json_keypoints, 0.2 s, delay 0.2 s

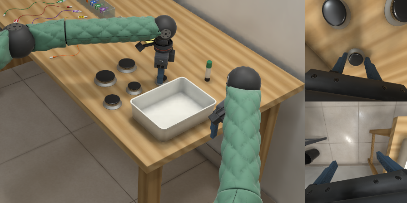R 736 -503 184, 0 0 -100, 0 100 0, 110. L 1014 -26 29, 0 0 -100, 83 56 0, 48. Camera -206 -969 1150, 61 49 -63, 65 -76 4
{"right": {"points": [736.1, -502.7, 303.9, 735.9, -567.6, 183.8, 735.9, -437.6, 184.0]}, "left": {"points": [1013.7, -26.2, 148.6, 1041.8, -6.7, 28.6, 985.2, -44.9, 28.5]}}

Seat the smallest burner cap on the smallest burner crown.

{"right": {"points": [736.1, -502.7, 303.8, 735.9, -567.6, 183.8, 735.9, -437.6, 183.8]}, "left": {"points": [1012.1, -24.6, 190.3, 1057.0, 6.2, 70.4, 967.3, -54.3, 70.1]}}
